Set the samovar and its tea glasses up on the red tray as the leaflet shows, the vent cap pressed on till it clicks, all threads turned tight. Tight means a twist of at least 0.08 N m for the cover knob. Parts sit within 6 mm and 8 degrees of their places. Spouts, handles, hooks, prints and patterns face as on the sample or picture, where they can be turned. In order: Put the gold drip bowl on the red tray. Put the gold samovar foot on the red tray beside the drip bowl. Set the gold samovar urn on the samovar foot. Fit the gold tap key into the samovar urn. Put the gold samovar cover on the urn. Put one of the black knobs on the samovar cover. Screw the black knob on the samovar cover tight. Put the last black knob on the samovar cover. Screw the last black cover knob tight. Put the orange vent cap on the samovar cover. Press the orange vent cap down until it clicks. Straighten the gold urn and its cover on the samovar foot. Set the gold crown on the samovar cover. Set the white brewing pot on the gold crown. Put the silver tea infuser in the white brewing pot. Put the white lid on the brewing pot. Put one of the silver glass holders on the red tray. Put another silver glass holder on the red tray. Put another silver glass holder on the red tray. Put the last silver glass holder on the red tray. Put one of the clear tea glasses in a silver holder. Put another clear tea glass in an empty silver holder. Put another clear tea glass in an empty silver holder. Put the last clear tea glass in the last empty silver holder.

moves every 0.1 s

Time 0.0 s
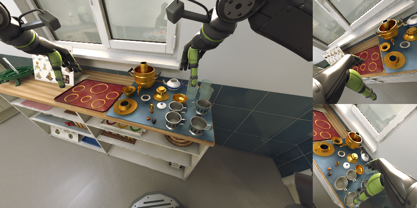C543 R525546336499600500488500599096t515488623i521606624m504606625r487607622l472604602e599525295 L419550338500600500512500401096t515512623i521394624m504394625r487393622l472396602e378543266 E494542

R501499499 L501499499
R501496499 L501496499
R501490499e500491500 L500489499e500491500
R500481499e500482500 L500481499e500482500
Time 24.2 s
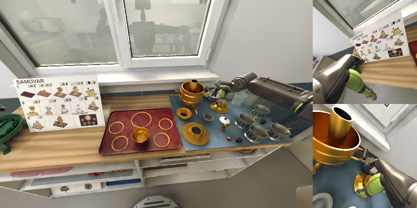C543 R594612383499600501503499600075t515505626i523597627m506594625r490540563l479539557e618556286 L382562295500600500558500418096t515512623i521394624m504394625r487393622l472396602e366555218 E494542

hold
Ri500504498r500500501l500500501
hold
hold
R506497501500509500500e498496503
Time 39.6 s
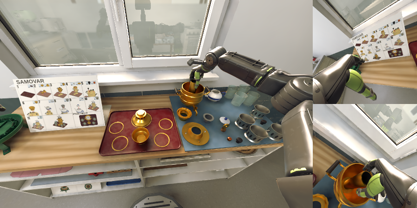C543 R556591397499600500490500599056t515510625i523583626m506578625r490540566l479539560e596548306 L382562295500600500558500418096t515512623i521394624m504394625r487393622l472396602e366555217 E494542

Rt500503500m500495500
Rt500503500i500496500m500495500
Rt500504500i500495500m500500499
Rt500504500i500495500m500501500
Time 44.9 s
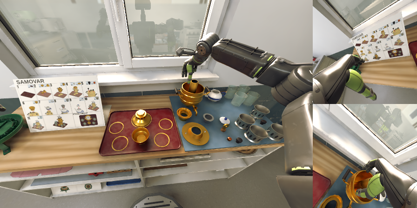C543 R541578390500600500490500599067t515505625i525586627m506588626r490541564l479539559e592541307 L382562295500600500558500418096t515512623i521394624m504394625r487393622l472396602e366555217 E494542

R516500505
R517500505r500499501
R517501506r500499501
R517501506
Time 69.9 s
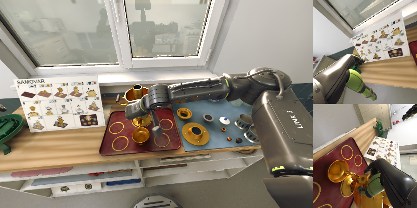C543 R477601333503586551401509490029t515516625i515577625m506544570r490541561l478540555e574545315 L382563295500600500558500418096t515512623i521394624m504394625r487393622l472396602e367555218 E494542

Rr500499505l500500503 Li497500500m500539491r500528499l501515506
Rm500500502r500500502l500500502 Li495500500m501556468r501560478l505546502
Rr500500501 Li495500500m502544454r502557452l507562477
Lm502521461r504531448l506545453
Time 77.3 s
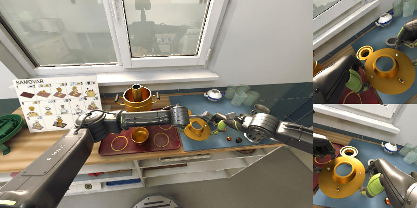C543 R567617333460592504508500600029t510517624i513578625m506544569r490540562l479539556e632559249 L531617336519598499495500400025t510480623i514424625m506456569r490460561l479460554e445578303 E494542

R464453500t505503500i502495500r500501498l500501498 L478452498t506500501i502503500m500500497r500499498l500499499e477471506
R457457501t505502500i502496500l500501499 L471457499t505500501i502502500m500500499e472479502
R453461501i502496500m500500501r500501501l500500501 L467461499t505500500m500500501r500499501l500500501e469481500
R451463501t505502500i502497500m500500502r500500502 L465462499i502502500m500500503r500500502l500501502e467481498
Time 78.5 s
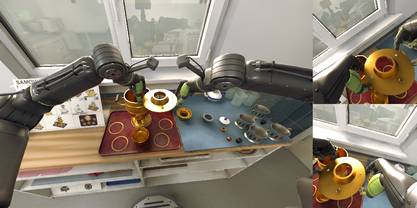C543 R517572337460592503508500600030t509516624i513579625m506544570r490541562l478540556e611540291 L482573339519598499495500400030t509484624i513421625m506457572r490459564l478461558e405556295 E494542

R450470512i502497500m500500501r500500501e457477532 L462469510t506495500r500500497
R451475519l501499501e456482529 L463475518m500500497l500499498
R454482526m500500501e456487526 L465482525
R460492533t506504501i502495500e460495523 L471492533t506497501i502505500
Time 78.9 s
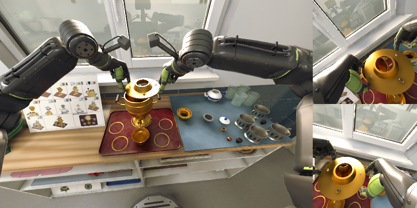C543 R499564346460592503508500600030t509516624i513579625m506543571r490541563l479539557e593532303 L465564349520598499495500400029t509483624i513421625m506457569r490459561l478460555e397553289 E494542

R467501537e464501520 L478501536
R475508531m500500499r500500499l500501499 L486509530t506498500i502504500m500500501l501501501
R482512520i502496500 L493511519t506498500i502503500m500500502r500500501
R489508507t507503500i502497500 L500507508
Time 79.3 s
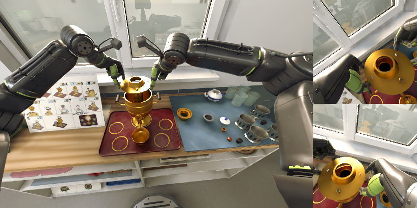C543 R491569358460592503507500600030t509516624i513578625m506543570r490541562l479540556e583534308 L457569360520598498494499400030t510483624i513421625m506457570r490460562l479461556e396555288 E494542

R494501500m500500501r500500501l500500501 Lt505499500m500500502r500500502l500500501
Rt506502500i502498500
Rm500500502r500500502 Lt505498500l500500501
Rt506502500l500499501 Lt505497500i502505500
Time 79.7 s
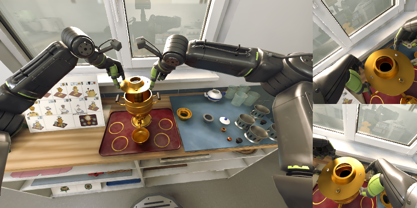C543 R491569358460591503507500600030t509516624i513579625m506543571r490541564l479540557e582534309 L456569361520598499494500400030t510484624i513421625m506457571r490460564l479461557e396556288 E494542

Lt505496500m500500499r500500499
Rt506503500i502496500 Ll500500499
Rt506504501m500500499r500500499
Ri502495500l500501499 Lt505497501i502504500
Rt506504500m500500498 Lt505498501
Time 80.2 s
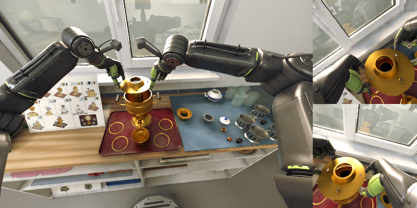C543 R491569358460591503508500600030t509516624i513578625m506543571r491541563l478539558e582535309 L456569361520598499494500400030t510483624i513422625m506457571r490460563l478461557e396556288 E494542

Rt506503500i502496500r499500499 Li502503500
Ri502497500 Lm500500501r500500501l501500501
Rt506502500i502498500m500500501 Lt506499500
Rr500500501l501499501
Rm500500502 Li502502500m500500501r500500501l500500501
Ri502497500
Rt506504501i502496500 Lt505498500i502503500
Ri502495500m500500499r500500499l500500499 Lt505497500i502504500
Rt506504500m500500498 Lt505496500i502505500m500500499r500500499l500500499
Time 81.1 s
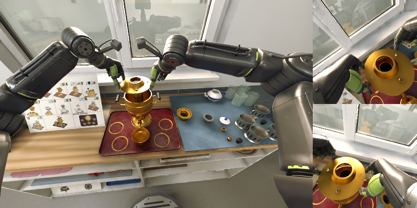C543 R491569358460591503508500600030t509516624i513578625m506543572r490541564l479539558e582535309 L456569361520598499494500400030t510484624i513421625m506457572r490460564l479461558e396556288 E494542

R496498497500502501500i502496500l500501499 L508499500500505500500
R497501496499505501500t506503500i502497500 L510501503499508500500r500500498
R497507494499505502500m500500501 L510506503499508500500t505498500i502504500m500500499
R496512494499504502500t506502501i502498500r500500501 L508511500499506499500
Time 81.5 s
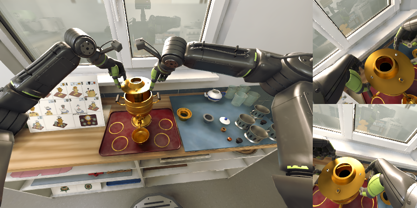C543 R491571358459591505514501599030t509516624i513578625m506543570r490541563l478540557e582535309 L457571362518598496488498401030t510484624i513421625m506457571r490460563l479461557e398556289 E494542

R495515495l501499501 L507515497499504499500i502503500r500500501
R495515496t506503500i502497500m500500501 L507515497m500500501
R496514497 L507513497
R496512497e497504502 L507512497i502504500
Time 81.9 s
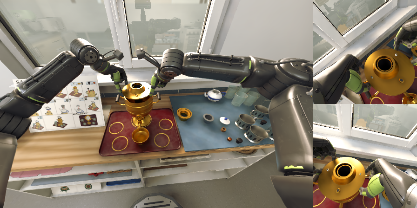C543 R491578357459591505516502599030t509516624i513579625m506543572r490540564l479539558e582538310 L457578362518598495486497401030t510484624i513421625m506457571r491460563l479461557e397560289 E494542

R496508498i502496500 L507508497
R496504498t506504501i502495500m500500499r500500499l500500499 L507505497
R496503498 L507503497e500499500
R495503498t506504500l500501499 L507503497
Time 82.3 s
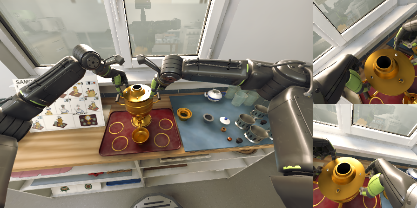C543 R491582357459591505516502599029t509516624i513578625m506543571r490540563l479539557e582539310 L457582362518598495485497401030t510484624i513421625m506457571r491460563l479461557e396562288 E494542

R495502498t506503500i502496500 L507502497
R495502497i502497500 L507502497
Rt506502500 L507501497
Ri502498500m500500501r500500501l500500501
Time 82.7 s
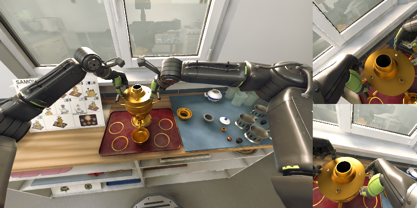C543 R491583357459591505516502599030t509516624i513578625m506543571r490540563l479540556e582540311 L457583363518598495486498401030t510484624i513421625m506457571r491460563l479461557e396562288 E494542

R496498498i502497500
Rt506503501i502496500 L507498497m500500499
Rt506504501i502495500
R498498497t506502500i502498500 L504498497t506499500i502502500m500500501
R501498497t506498500i502502500m500500502r500500502l500500501 L501498498t506503500i502498500m500500502r500500502l500500502
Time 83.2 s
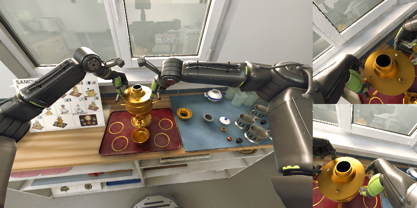C543 R492583357459591505516502599030t510516624i514578625m506543572r490540564l478540557e582540311 L457583362519598495485498401030t511484624i514421625m506457571r491460563l479461557e396562288 E494542

R504498497t506494500i502505500m500500503l501499502 L498498499t505506500i502496500m500500503
R507496497i501505500r500500502l500500501 L495497499t504506501i501495500r500500502
R507493497t503495500l500500501 L495493499t503504501
R506489498t501498500i500501500l500500501 L496488500
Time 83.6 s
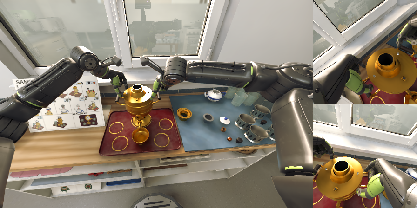C543 R494582356458591505515502599038t515510624i515583625m506543574r490540566l478540559e585540310 L455582363519598495484498401039t515490625i515417625m506457574r491460566l478461559e395562287 E494542

R504485498 L497484500t500499500
R503483498t500501500 L498483500
R502488499 L499488499
R501495499
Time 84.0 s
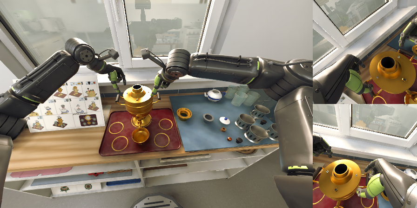C543 R495577356458591505515502599038t515510624i515584625m506543574r490540566l478539560e586538309 L454577363519598495484498401038t515490625i515416625m506457574r491460566l478461559e395559288 E494542

hold
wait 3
R502500499 L502499499
hold
hold
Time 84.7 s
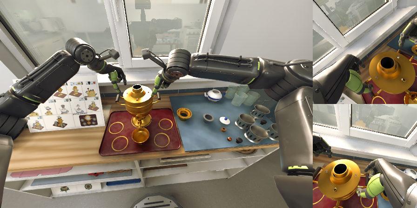C543 R495577356458591505515502599038t515510624i515584625m506543574r490540566l478539560e586538309 L455577363519598495484498401038t515490625i515416625m506457574r491460566l478461559e395559288 E494542

hold
R510497494 L501491497501496501500
R522495490500501499500e519496489 L502482496501491502500
R536493486500502497500 L504474495501486503500
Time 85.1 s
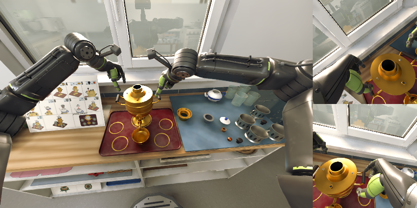C543 R502576354460591505516502599038t515510624i515584625m506543574r490540566l478539560e590537306 L455572362518598497493498400038t515490625i515416625m506457574r491460566l478461559e396557288 E494542

R546492482499503495500 L505471494500483503500
R552492480499503494500 L505474495500485503500
R554491479499503493500 L503479496500489502500
R554491479498504492500e533499469 L501488497500494501500
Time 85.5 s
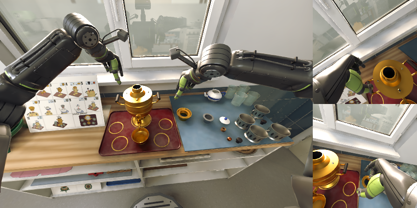C543 R524573346468595506521501598038t515510624i515584625m506543574r490540566l478539560e605537296 L456562361515599500513498401038t515490625i515416625m506457574r491460566l478461559e400550291 E494542

R554491479498504492500e531500467
R553491479498504492500e530504466 L499499499
R554491478497504492500e528507465
R554491479497504492500
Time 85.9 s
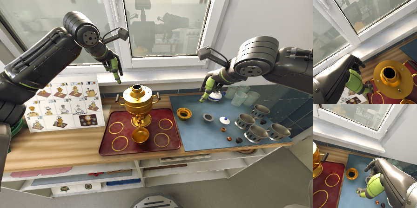C543 R548570338479598505527501596038t515510624i515584625m506543574r490540566l478539560e618539281 L456562361515599500514498401038t515490625i515416625m506457574r491460566l478461559e400549291 E494542

R554491479498504492500
R554491479498504492500
R554491479497504493500
R554492479497504492500
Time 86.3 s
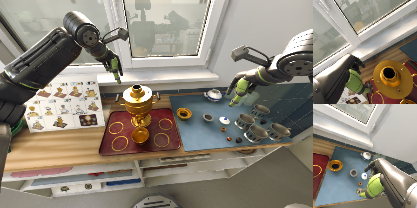C543 R573567329490599503533500594038t515510624i515584625m506543574r490540566l478539560e627546266 L456562361515599500514498401038t515490625i515416625m506457574r491460566l478461559e400549291 E494542

R554492479497504492500
R550492480497503493500
R547491482498503495500
R538493485499502496500
